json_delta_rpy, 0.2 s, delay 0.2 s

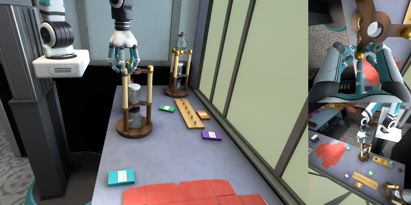R 359 -253 335, 1 0 -100, 45 -89 0, 37, tips 0 -26 146, 25 -8 146, 16 21 147, -16 22 146, -26 -8 147. Base. Camera 326 -981 531, 20 88 -43, 98 -20 4

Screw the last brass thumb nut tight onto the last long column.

{"arm": {"position": {"x": -0.5, "y": -0.2, "z": 0.1}, "rotation": {"roll": 0.1, "pitch": 0.1, "yaw": 21.9}, "grip": 0.24}}
